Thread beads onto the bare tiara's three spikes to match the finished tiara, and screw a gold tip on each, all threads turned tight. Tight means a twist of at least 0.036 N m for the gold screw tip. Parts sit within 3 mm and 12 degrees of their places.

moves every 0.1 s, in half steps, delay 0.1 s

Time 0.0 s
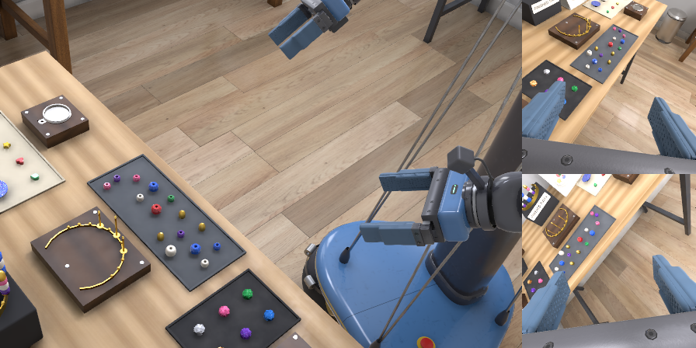C547 R528668486432564464487538592094e640633542 L560667394422553533538499592094e660639433

hold
B502501501
B507502503
B515504506
B522506509
B528508512
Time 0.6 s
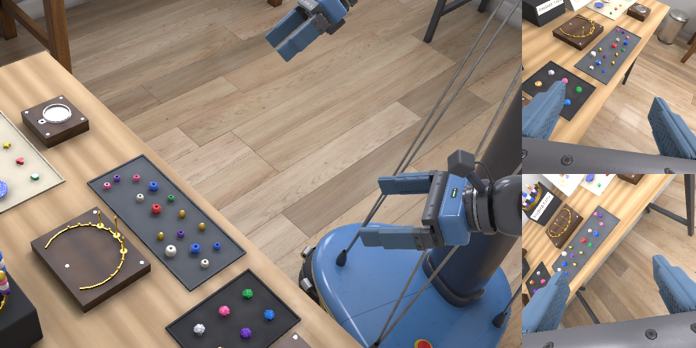C547 R526667482432563463486538591094e638633539 L558666390421552532537500593094e658639431

B533510513
B536511515
B537511516
B536510516
B535510515
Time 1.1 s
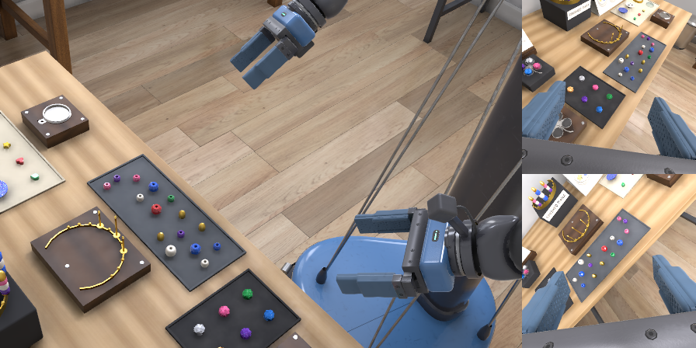C547 R510668461434564460481538591094e621633526 L548667371420553527532499595094e647639418

B533510513
B529509512
B524507510
B518505508
B511503505
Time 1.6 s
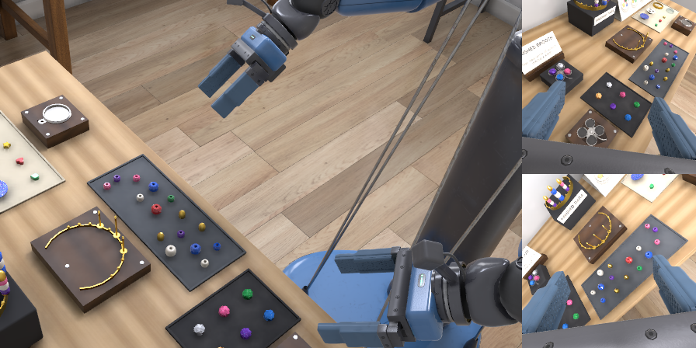C547 R499668443436564457477537590094e605633512 L541667354418553524527499596094e637639406

hold
hold
hold
hold
hold
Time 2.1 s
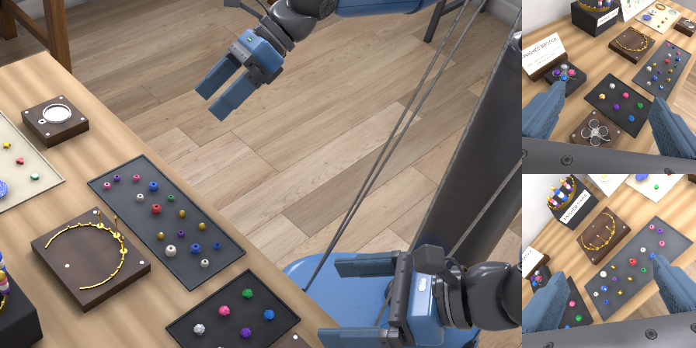C547 R499668442436564456476538589094e603633510 L541667354418553523527500596094e636639404

hold
hold
hold
hold
hold
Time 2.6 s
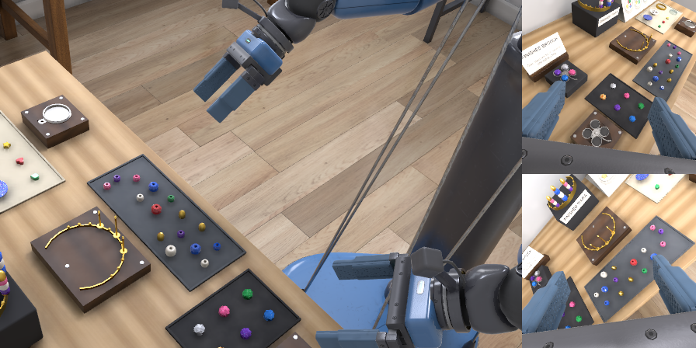C547 R498668441437564456476538590094e603633510 L541667353418553523527499596094e636639404

R500502500 L500498500
R500508500e500508500 Le500508500
R500516500e500516500 Le500518500
R500522500e500524500 L500498500e500524500
R500526500e500530500 Le499528497
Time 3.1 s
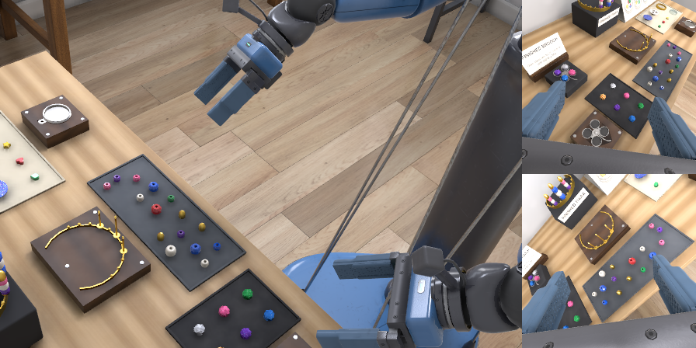C547 R498671441437564456476538589094e603635510 L541667353418553523527500596094e636641404

R500530500e500534500 Le497534497
R500534500e500538500 Le497538497
R500538500e500538500 Le496538494
R500538500e500538500 Le496538494
R500536500e500538500 L500500500e496538494
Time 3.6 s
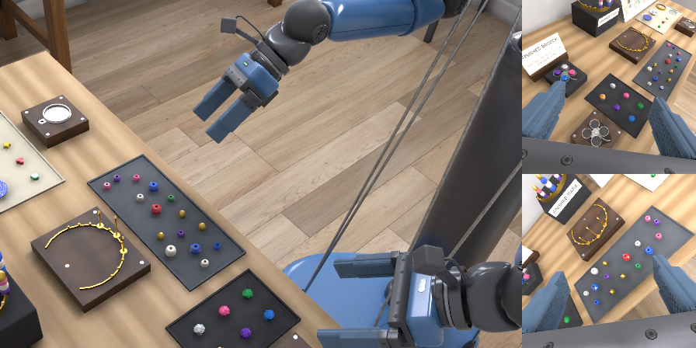C547 R498680441437564456476538589094e603645510 L541667353418553523527500596094e635650403

R500532500e500534500 Le496536494
R500528500e500530500 Le496530494
R500522500e500522500 L500500500e496522494
R500516500e500516500 Le497516497
R500508500e500508500
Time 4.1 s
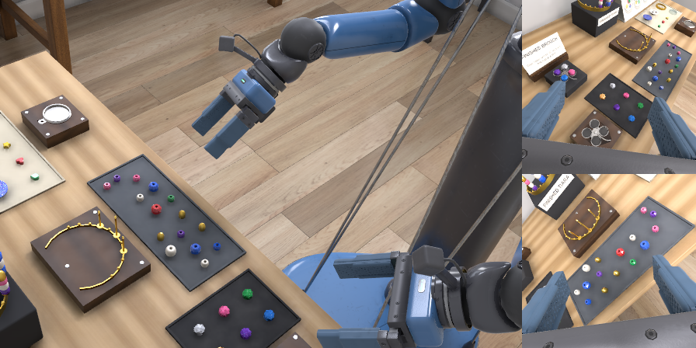C547 R498688441437564456476538589094e603653510 L541667353418553523527499596094e634659402

hold
hold
R500500500471528480500
R500500500443558462500
R500500500434566457500
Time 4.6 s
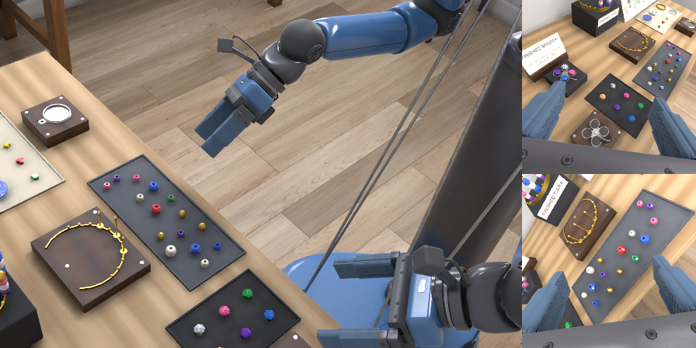C547 R498689441437564456494553585094e603654510 L541667353418553523527500596094e634660401

R502500501433566456500
R502500501431568453500
R500500500433568454500
R500500500433566454500
R500500500433566454500
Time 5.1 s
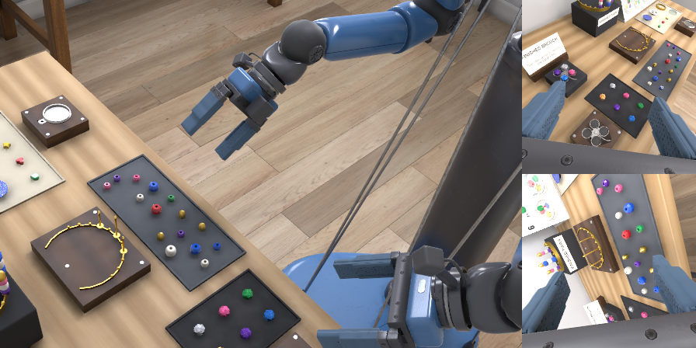C547 R498689441436564456562576521094e603654510 L541667353418553523527499596094e634660401

R500500500433568454500
R500500500433568456500
R500500500433568456500
R500500500433566454500
R500500500433566454500
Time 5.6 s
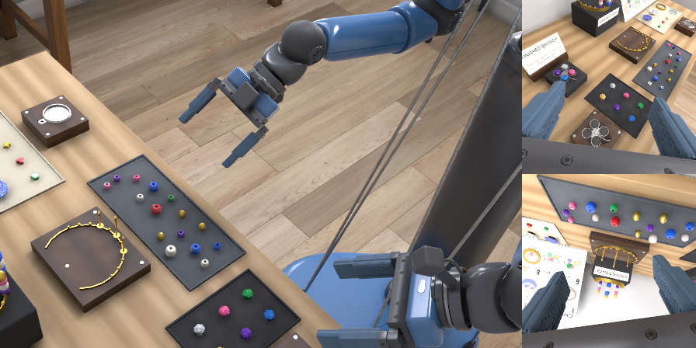C547 R498689441436564457572529437094e603654510 L541667353418553523527499596094e634660401

R500500500433566456500
R500500500433566456500
R500500500431568453500
R500498500431568453500
R500498500433566454500
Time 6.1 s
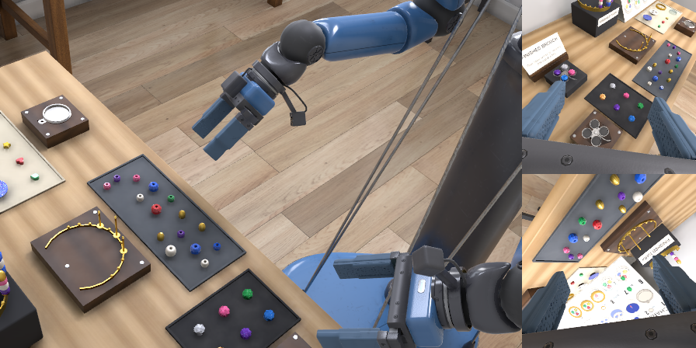C547 R498689441437564456515454412094e603654510 L541667353418553523527499596094e634660401

R500500500433566454500
R500500500433568456500
R500500500433568456500
R500500500436562457460
R498500499457542471460
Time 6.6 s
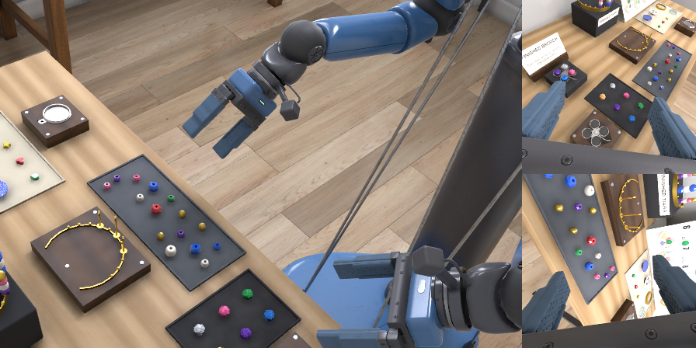C547 R498689441436563456444423470094e603654510 L541667353418553523527499596094e634660401

R494502498478520484460
R489502496481512487500
R484502497478516484500
R482502496476518483460
R481502494474518483460
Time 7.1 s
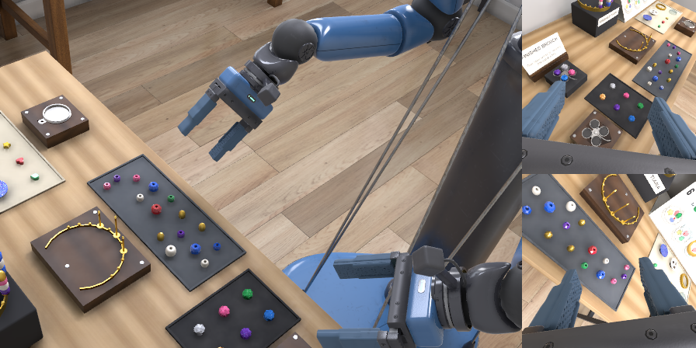C547 R495689440438564454427432503059e602655507 L541667353418553523527499596094e634660401

R482504496475518481471
R482504496475518481500
R480502495474518483500
R480502495474518483500
R482502496474520483500
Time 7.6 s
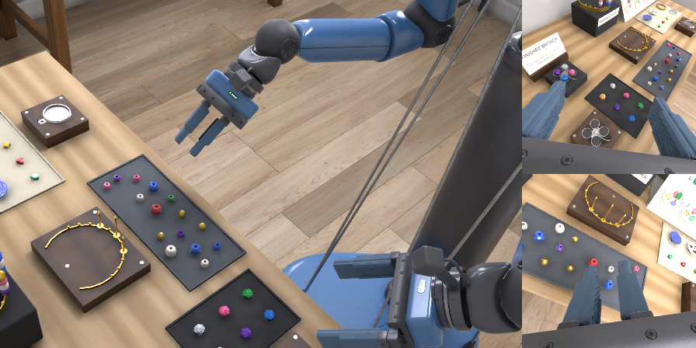C547 R490690439441562448420450531023e598657503 L541667353418553523527499596094e634660401

R483502494475520481500
R480502495475518481500
R480502495474518483500
R482502496474518483500
R482500496476518483500
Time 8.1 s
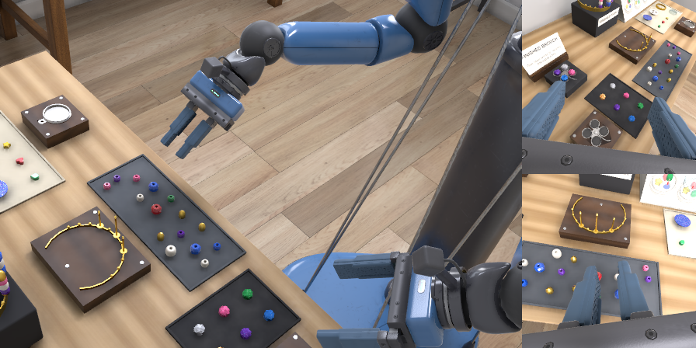C547 R485691437442559444421475556023e594658500 L541667353418553523527499596094e634660401

R482502496478518484500
R485502495479514487500
R489500496484510490500
R492500499490508492500
R496500501493506496500
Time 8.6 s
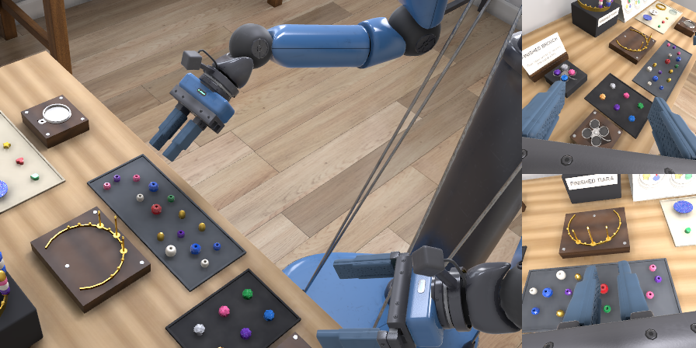C547 R481692436442556441427497569023e590659498 L541667353418553523527499596094e634660401

R498500499497502497500
hold
R500500500500500500500
hold
hold
R491512508500502500500
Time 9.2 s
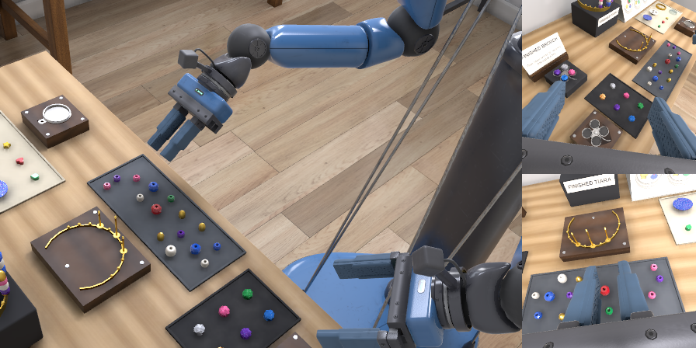C547 R480692436442556441428500570023e590659498 L541667353418553523527499596094e634660401

R478528516500504500500
R459544526500508500500
R448558535500510500500
R448560535500508500500
R454554531500508500500
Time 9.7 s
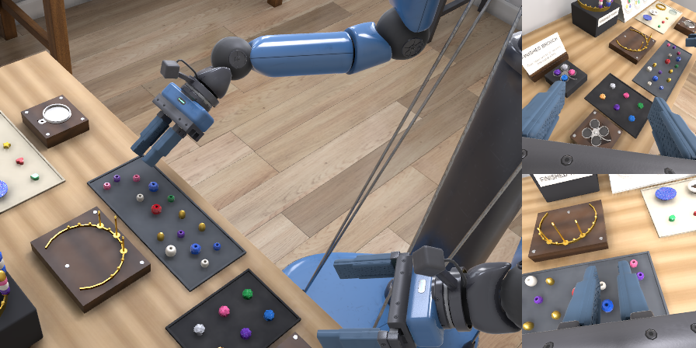C547 R471703442439556444433500574023e585659495 L541667353418553523527499596094e634660401

R464542524500506500500
R475530519500504500500
R485518512502504501500
R492508504
hold
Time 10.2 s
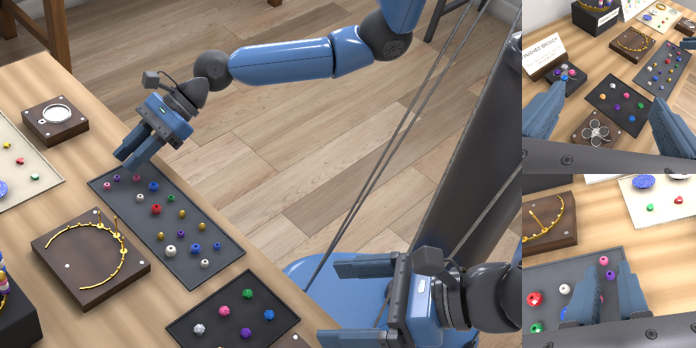C547 R463712448436556447436500577023e577660493 L541667353418553523527499596094e634660401

hold
hold
R496510494
R489518488
R486520485
R486518487
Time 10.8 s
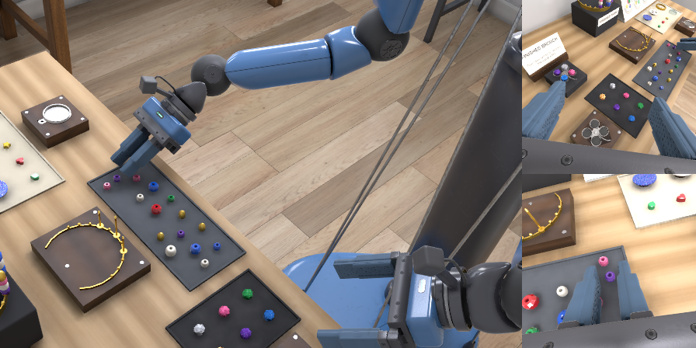C547 R462714446436556447436500577023e574660493 L541667353418553523527500596094e634660401

R491514490
R495508496
hold
hold
R500498500500500500486
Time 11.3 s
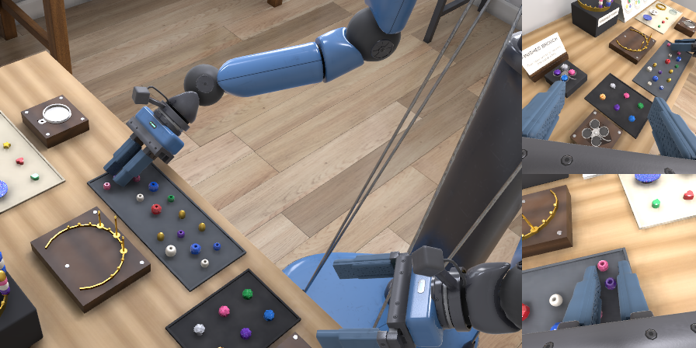C547 R459718444436556447436500577023e571660492 L541667353418553523527499596094e634660401

R500500500
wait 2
R500500500
hold
R500500500500500500495
hold
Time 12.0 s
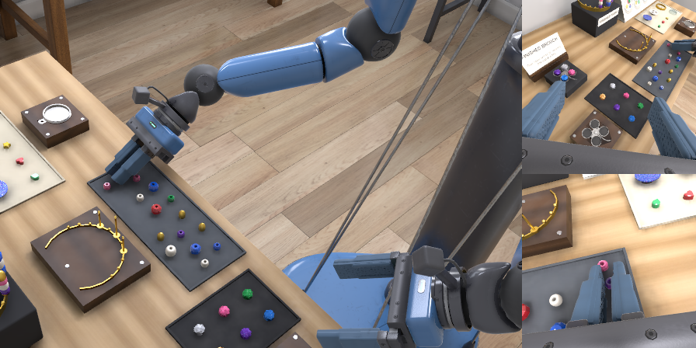C547 R459718444436556447436500577012e571660492 L541667353418553523527499596094e634660401

hold
R500484494
R499466483
R498446463
R496434444498498499500
R496440425498494499500
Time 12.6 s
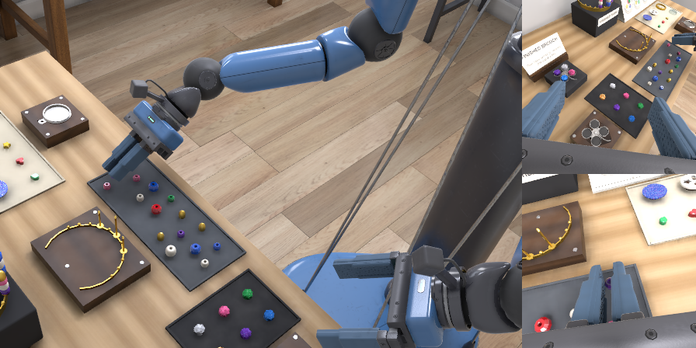C547 R459709438436556447436500577012e572660492 L541667353418553523527500596094e634660401

R495454414500492500500
R495468416500494500500
R496480425500494500500
R498494442
R498504461
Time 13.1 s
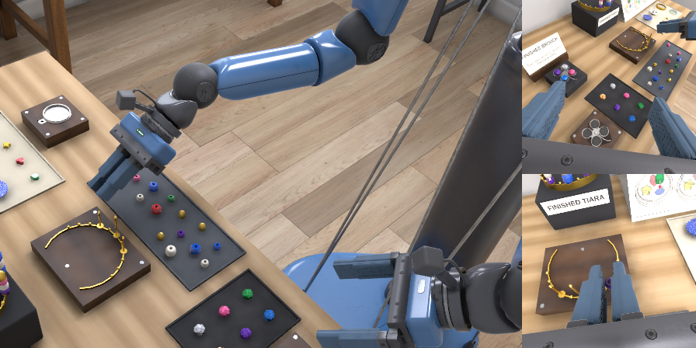C547 R458699416439556444432500573012e565659487 L541667353418553523527499596094e634660401

R499508478
R499506491
hold
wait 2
R502502501
R500504500
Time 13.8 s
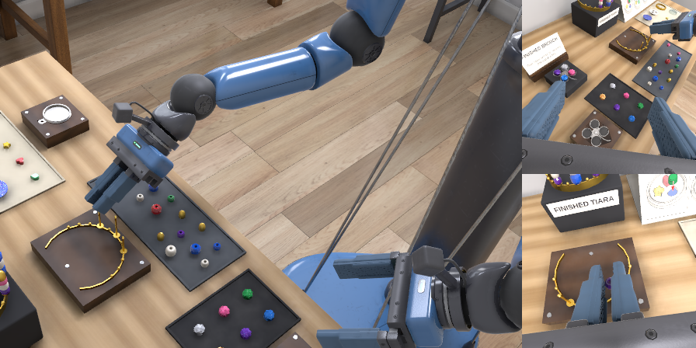C547 R458701412440556443432500573012e562658485 L541667353418553523527499596094e634660401

R500508500
R500512500
R500522500
R500528500
R502532501
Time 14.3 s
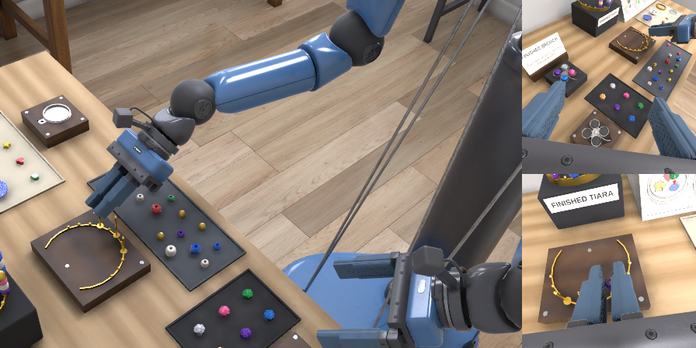C547 R458704412439556443432500573012e562658484 L541667353418553523527499596094e634660401

R502530501
R500520500
R500510500500500500510
R500502500500500500506
hold
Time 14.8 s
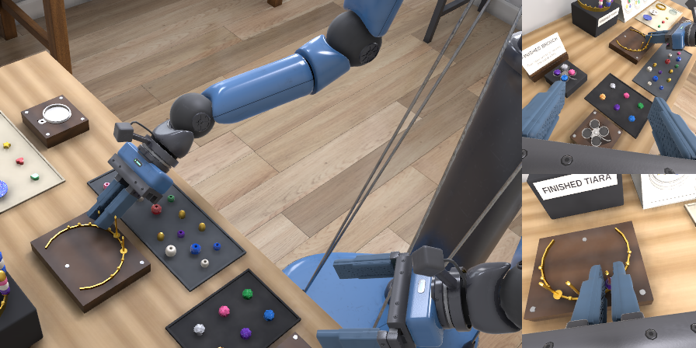C547 R458711412440556443432500573012e561658484 L541667353418553523527499596094e634660401

R500498500
hold
hold
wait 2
R513494513
R528488529500500500504
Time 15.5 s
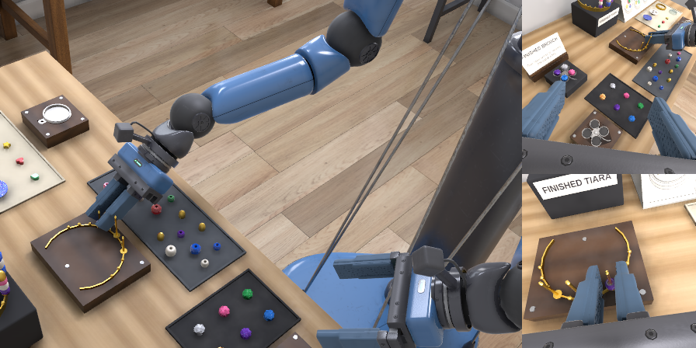C547 R458711412439556443432500573018e560658484 L541667353418553523527499596094e634660401

R543492553500498500500
R550500572
R548508576501498498500
R540512569501498498500
R532512555
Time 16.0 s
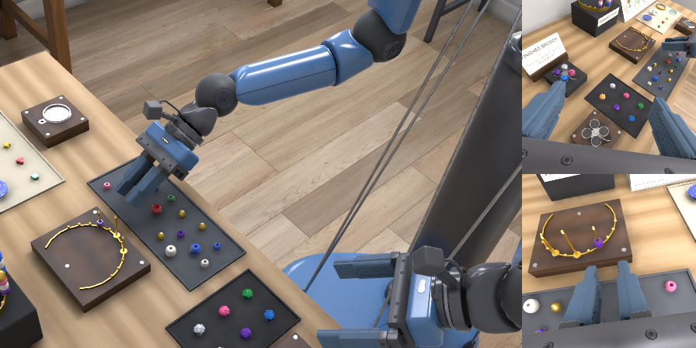C547 R469710427441557443431500572022e575660492 L541667353418553523527499596094e634660401

R523510539502498501500
R513506523
R505502510500500500500
R502502505
hold
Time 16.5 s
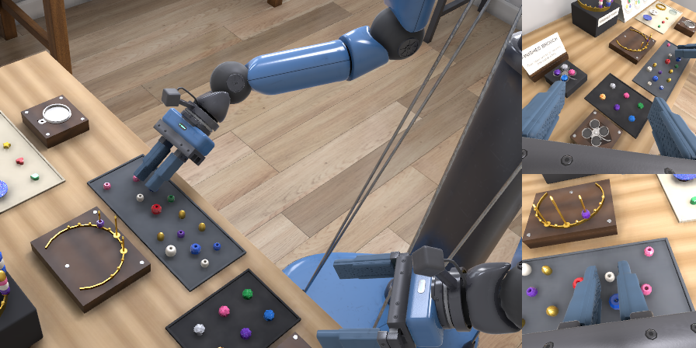C547 R474712437441557442430500571022e582660495 L541667353418553523527499596094e634660401

R500500500
hold
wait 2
R494508492
R491518484
R489522483
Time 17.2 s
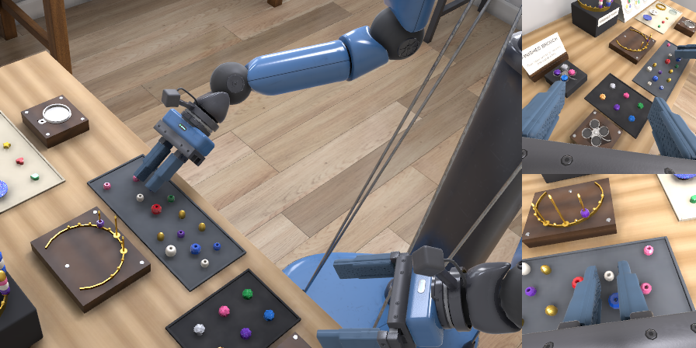C547 R474713436441557442430500571022e582660495 L541667353418553523527500596094e634660401

R488520485
R491512490
R497506497
R498502499
hold
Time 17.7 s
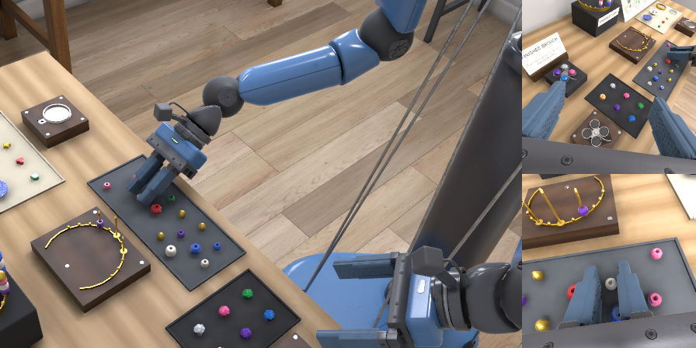C547 R471717433441557442430500571022e577660493 L541667353418553523527499596094e634660401

hold
R500500500500500500486
hold
R500500500
R500500500
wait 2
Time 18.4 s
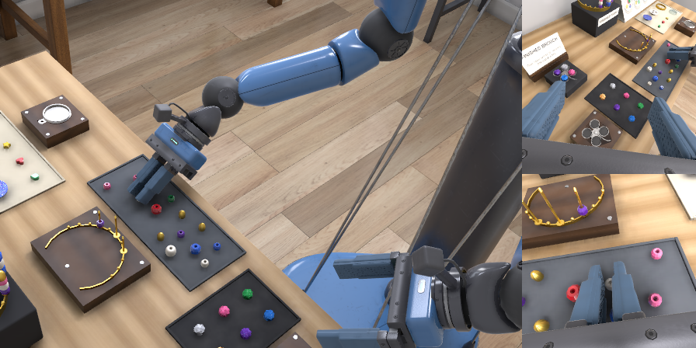C547 R471718433441557442430500571013e577660493 L541667353418553523527499596094e634660401

hold
R500500500500500500495
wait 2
R497484497
R495468490
R486448478
R478436465
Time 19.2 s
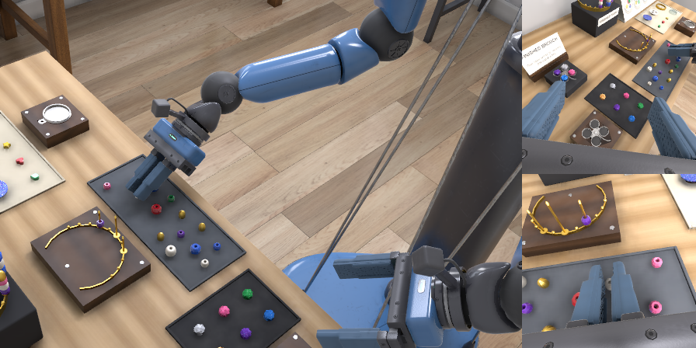C547 R470713432441557443430500571012e577660493 L541667353418553523527499596094e634660401

R468440451500502500500
R461452440
R463466441500502500500
R467480449
R475496462
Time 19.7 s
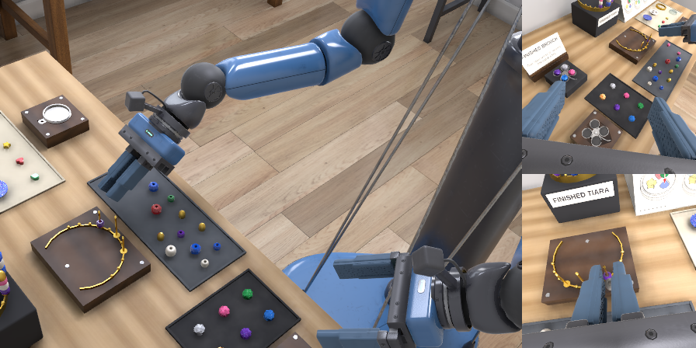C547 R461700417440557444431500572012e568659488 L541667353418553523527499596094e634660401

R484506473
R492506487
R497504497500502500500
R500504500
hold
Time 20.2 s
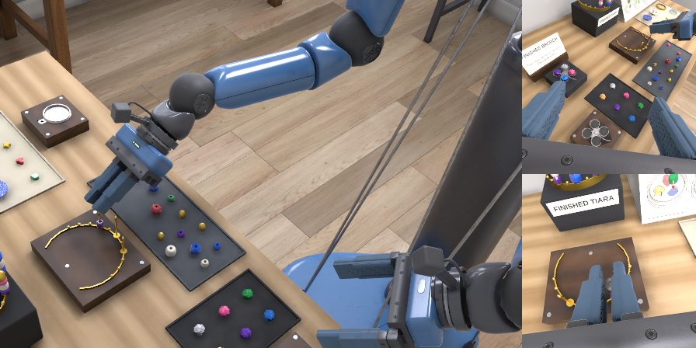C547 R457701412440557444432500573012e562658484 L541667353418553523527499596094e634660401

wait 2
R500500500
R500504500
R500508500
R500514500
R500526500
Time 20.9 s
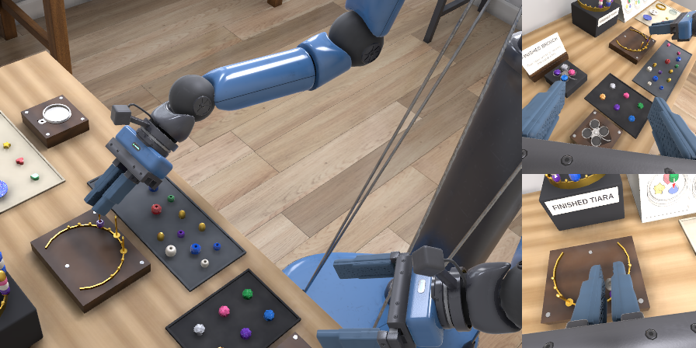C547 R457702412440557444432500573012e561658484 L541667353418553523527499596094e634660401

R502534501
R502524501
R500510500500500500510
R500502500500500500506
hold
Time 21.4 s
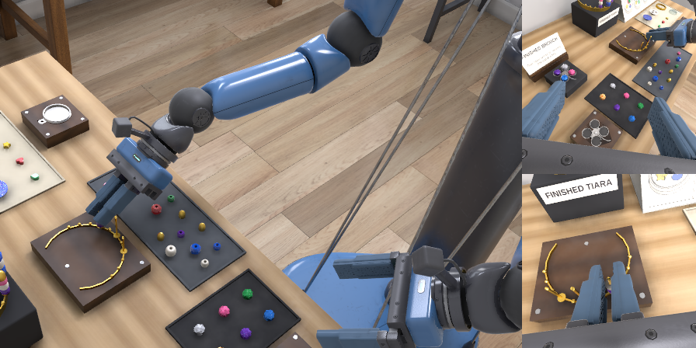C547 R457708412440557444432500573012e561658484 L541667353418553523527499596094e634660401

R500500500
hold
hold
hold
hold
R509494510
